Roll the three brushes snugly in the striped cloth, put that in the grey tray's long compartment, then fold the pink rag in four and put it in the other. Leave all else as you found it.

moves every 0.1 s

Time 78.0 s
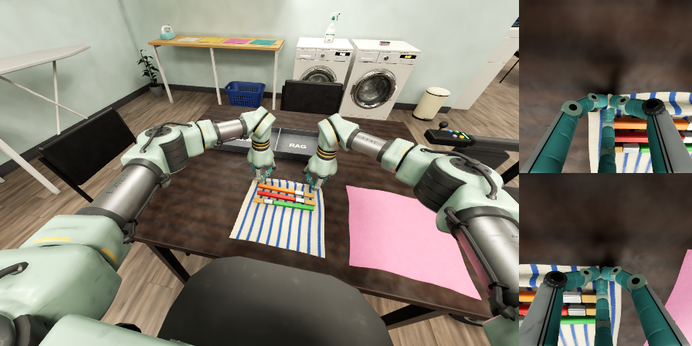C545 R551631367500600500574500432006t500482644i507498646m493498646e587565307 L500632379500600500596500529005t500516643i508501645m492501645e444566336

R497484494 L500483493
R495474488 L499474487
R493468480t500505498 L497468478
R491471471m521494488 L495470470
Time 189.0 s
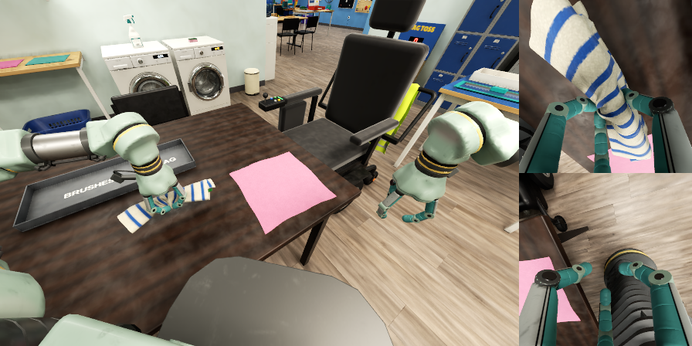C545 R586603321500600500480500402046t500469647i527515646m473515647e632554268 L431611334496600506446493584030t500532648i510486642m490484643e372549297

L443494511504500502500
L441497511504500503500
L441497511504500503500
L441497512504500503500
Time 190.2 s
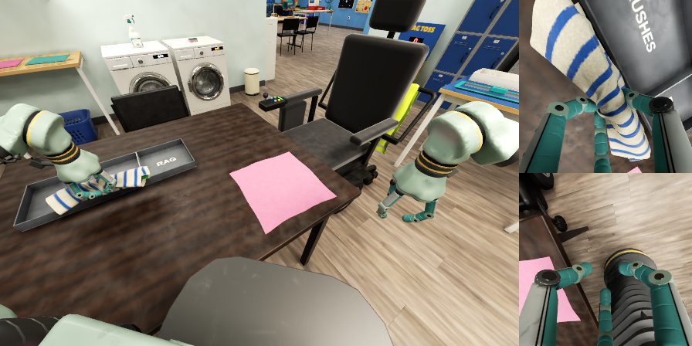C545 R586603321500600500480500402046t500469647i527515646m473515647e632554268 L375609347489598518447479582029t500532648i510486642m490484643e359554269

L442496511504500503500
L444498511504500503500
L449502512504500503500
L458509513503500503500
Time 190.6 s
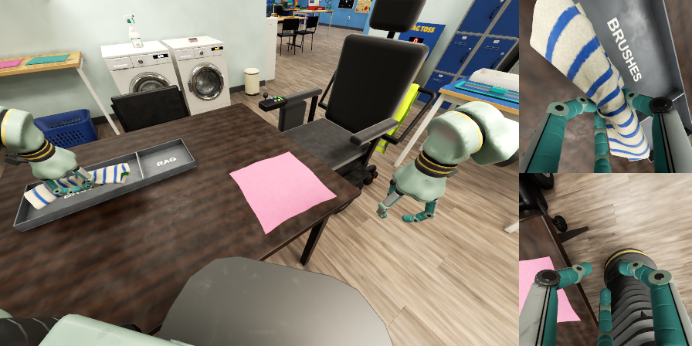C545 R586603321500600500480500402046t500469647i527515646m473515647e632554268 L357609351487597522448475582029t500532648i510486642m490484643e358555268

L469516514
L480522515
L486525515
L489524515500500500500
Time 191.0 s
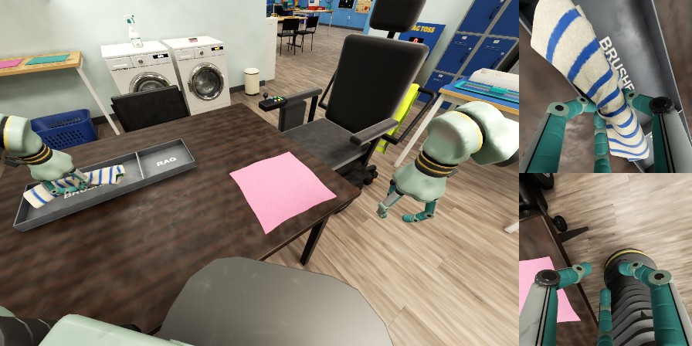C545 R586603321500600500480500402046t500469647i527515646m473515647e632554268 L348616356485596523448473581029t500532648i510486642m490484643e359555272

L490521515498500499500
L490518515497500498500
L490517516496500497500
L490515516496500497500
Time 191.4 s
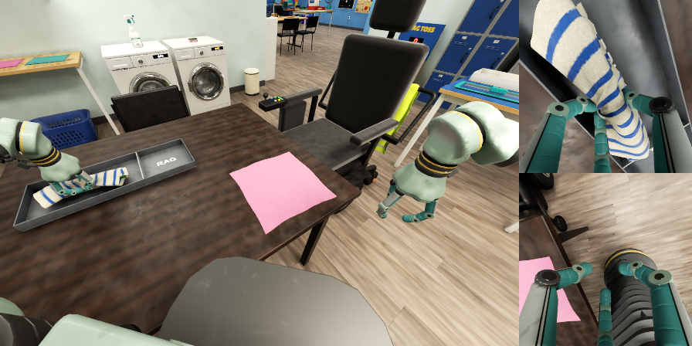C545 R586603321500600500480500402046t500469647i527515646m473515647e632554268 L345623361487597519448477582029t500532648i510486642m490484643e362555280

L490513516497500498500
L491510515498500499500
L491508514
L492506513
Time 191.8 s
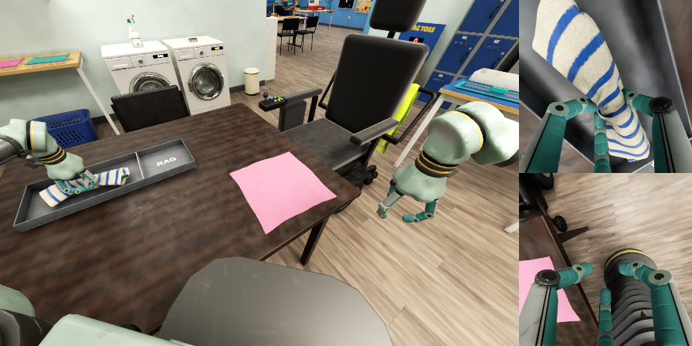C545 R586603321500600500480500402046t500469647i527515646m473515647e633554268 L342628366490598516447481583029t500532648i510486642m490484643e367557289

L492505512
L494503509
L497502505
Le507493511
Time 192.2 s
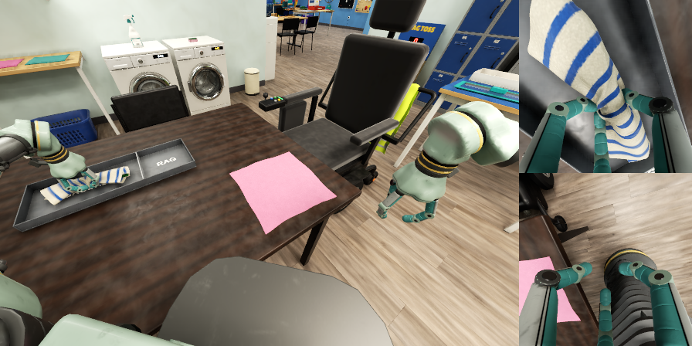C545 R586603321500600500480500402046t500469647i527515646m473515647e632554268 L339630369490598516447481583029t500532648i509486642m490484643e370558295

hold
Le504492507
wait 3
L501497499
Le504491507
Le504491507
Le504491507
Le504491507
Le505492506
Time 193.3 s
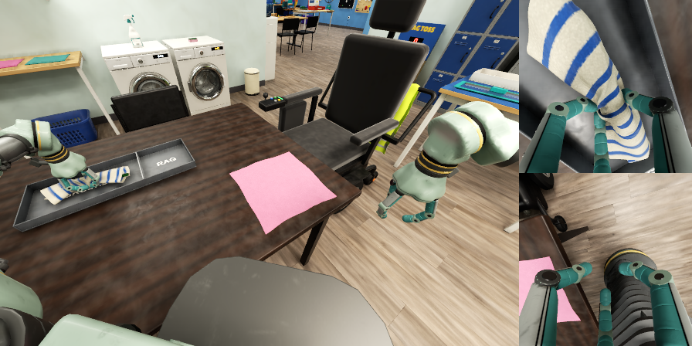C545 R586603321500600500480500402046t500469647i527515646m473515647e632554268 L339630370489598516447481583029t500532648i509486642m491484643e371558295

Le505492506
hold
hold
hold
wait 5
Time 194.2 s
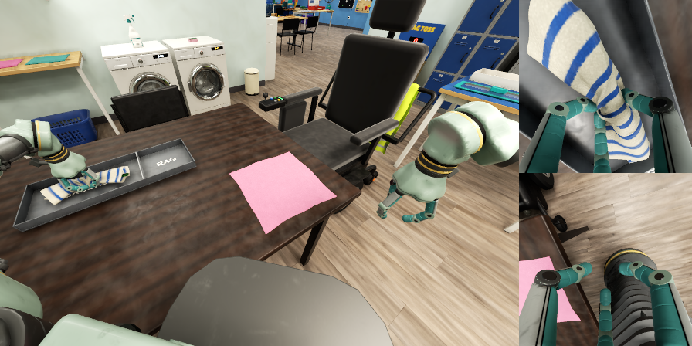C545 R586603321500600500480500402046t500469647i527515646m473515647e632554268 L339630370489598516447481583029t500532648i509486642m491484642e371558295

hold
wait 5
Li498510498
hold
hold
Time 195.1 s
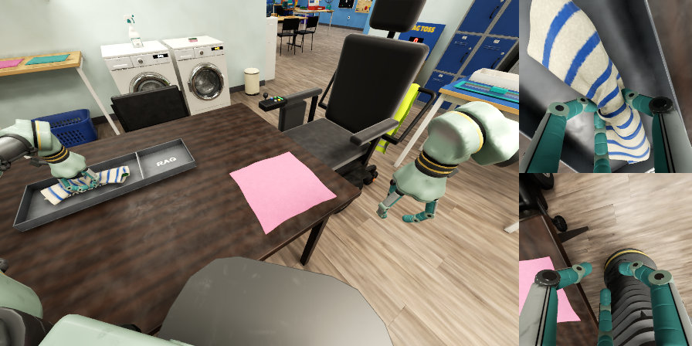C545 R586603321500600500480500402046t500469647i527515646m473515647e632554268 L339630370489598516447481583029t500532648i509486642m491484642e371558295

hold
hold
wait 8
L501498499t500479493i497505499m505507498
L500499500t500486495i504501501m498503500
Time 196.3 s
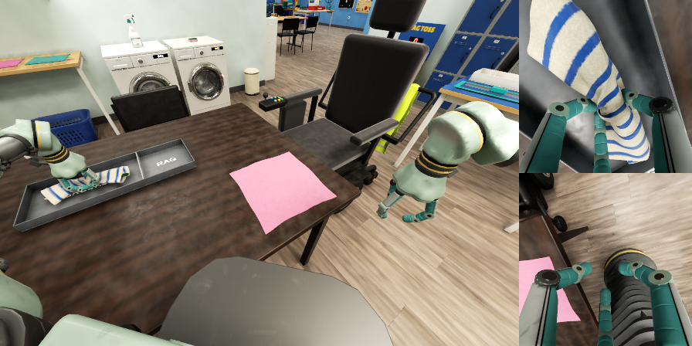C545 R586603321500600500480500402046t500469647i527515646m473515647e632554268 L339630370489598516447481583029t500532648i509486642m491484643e371558295

Lt500496498i513497504m488498503
Lt500500498i516496504m485497503
Lt500502499i515496503m482502503
Lt500502499i514501502m485504502
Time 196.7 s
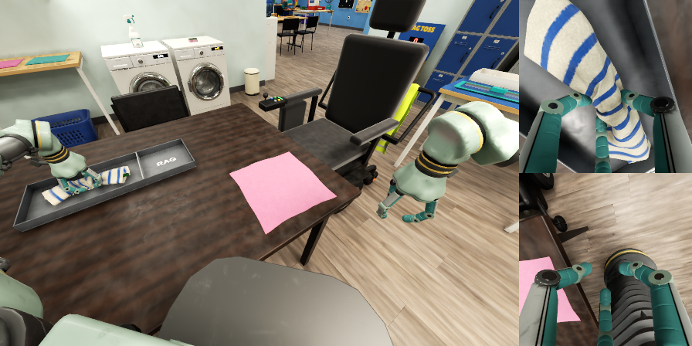C545 R586603321500600500480500402046t500469647i527515646m473515647e632554268 L339630370489598516447481583045t500531647i523481646m477481646e371559296

L501498499i506503501m488505502
Lt500503500i503502500m490502501
hold
Lt500505500i504499500m494498500
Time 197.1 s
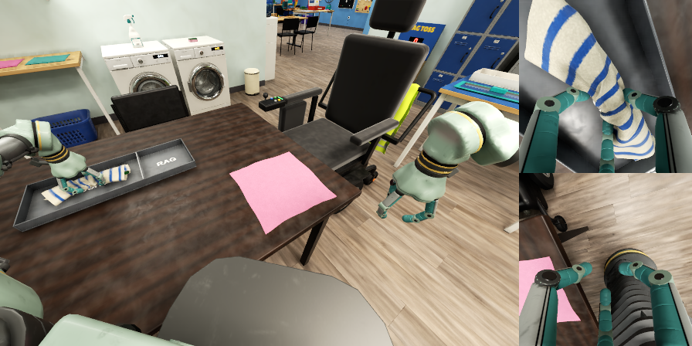C545 R586603321500600500480500402046t500469647i527515646m473515647e632554268 L339630370489598516448481583056t500535646i530483647m464485647e371559296

L500497500t500503500i503499500m500497499
Lt500504500i504497500m500497499
Lm502496499
Lt500504500i504497500m499496500
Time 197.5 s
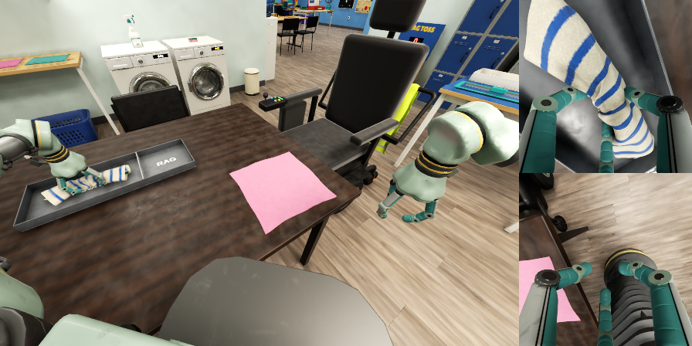C545 R586603321500600500480500402046t500469647i527515646m473515647e632554268 L339630370489598516447481583063t500539646i534481647m464481646e371559296

L500498500
hold
Lt500501500
Lt500503500i503498500m497498500
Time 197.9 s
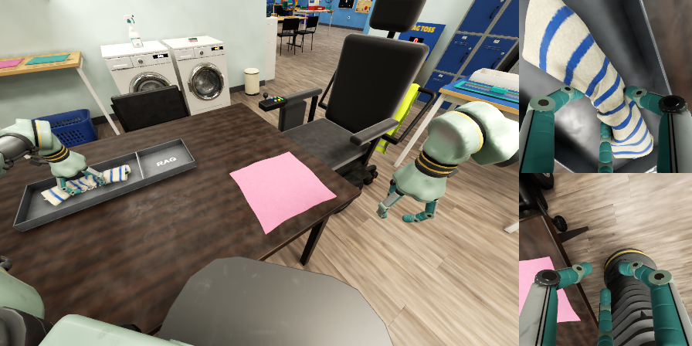C545 R586603321500600500480500402046t500469647i527515646m473515647e632554268 L339630371489598516448481583069t500542646i536479647m463479647e372559297

Lt500503500
L501497499m498499500
hold
Lt500504500i503498500m497498500
hold
L500498499m498499500
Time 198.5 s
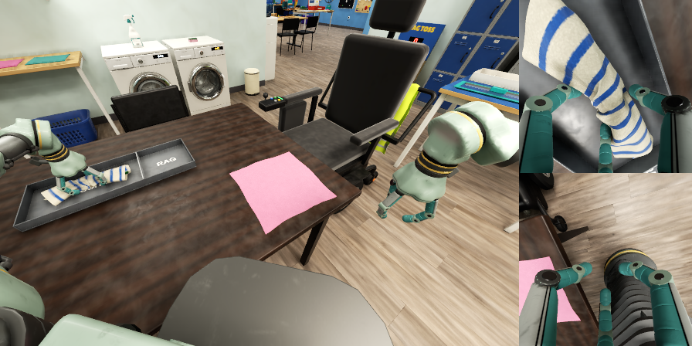C545 R586603321500600500480500402046t500469647i527515646m473515647e632554268 L339629371489598516447481583079t500548646i540476647m459476647e372559297

hold
Lt500503500i503499500m497499500
L501498499
hold
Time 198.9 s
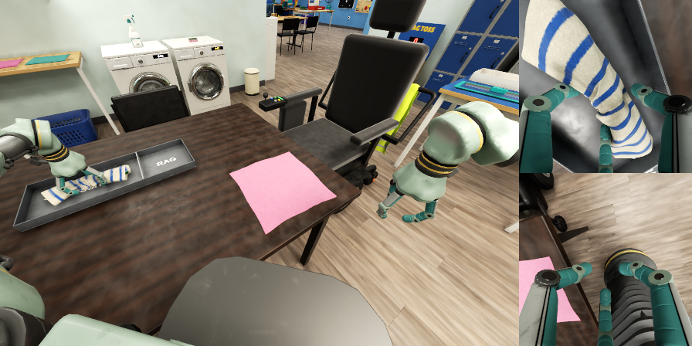C545 R586603321500600500480500402046t500469647i527515646m473515647e632554268 L339629371489598516447481583084t500551646i543475647m456475647e372559297

Lm499499500
Lt500501500i502499500m499499500
L500497499m499499500
L500497500
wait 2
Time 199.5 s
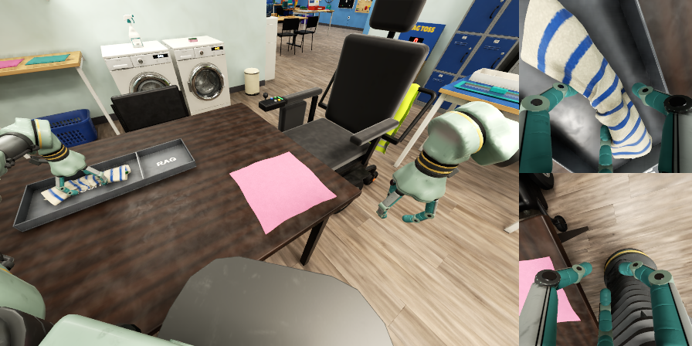C545 R586603321500600500480500402046t500469647i527515646m473515647e632554268 L338629371489598516448481583087t500552646i545474647m455474647e372559297

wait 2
L503498496t500505500i504498500m496497500
L504496494
L504492493
L503486494
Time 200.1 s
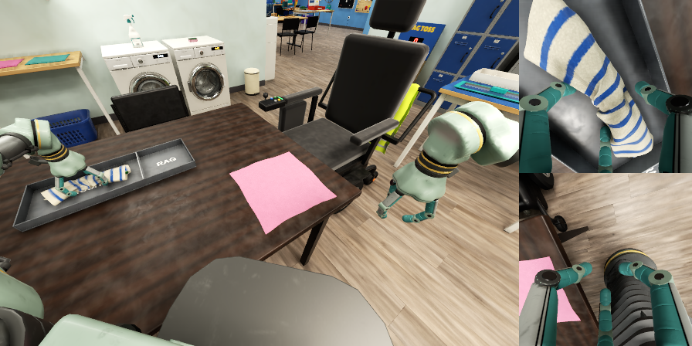C545 R586603321500600500480500402046t500469647i527515646m473515647e632554268 L339629370489598516447481583095t500556646i548472647m452472647e371558296

L503481497m499500500
L502476498
L502471498
L503466497t500495500i496502500m504502500
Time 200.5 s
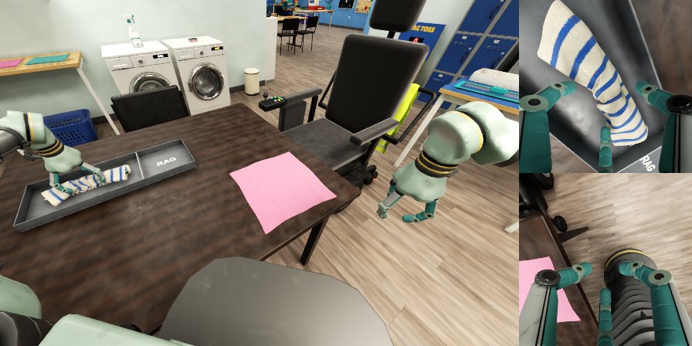C545 R586603321500600500480500402046t500469647i527515646m473515647e632554268 L339622370489598516448480583096t500556646i548472647m451472647e370556294

L510459495500501499500t500488500i490506500m510506500
L520455494499502499500i490506500m510506500
L540463492498506499500t500489500i490506500m510506500
L559475490497510499500t500489500i490506500m510506500
